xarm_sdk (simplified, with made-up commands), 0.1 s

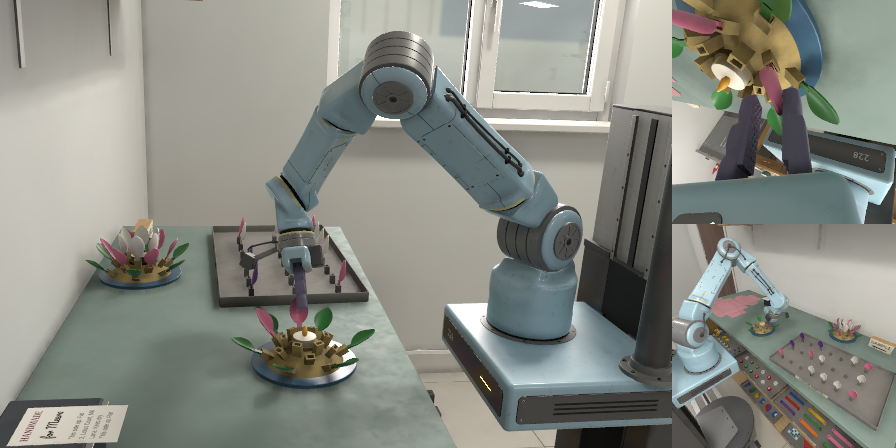R 468 -15 74, -8 46 -89, -16 -88 -44, 19. Base. Camera 581 1034 508, -15 -95 -27, -99 14 4
arm.set_servo_cartesian([467.8, -15.4, 74.1, -153.7, 8.3, -6.4])
arm.set_gripper_position(224)
base.move(0.0, 0.0, 0.0)

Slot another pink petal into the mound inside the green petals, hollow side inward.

arm.set_servo_cartesian([469.8, -31.3, 97.3, -153.6, 8.3, -6.3])
base.move(0.0, 0.1, 0.0)
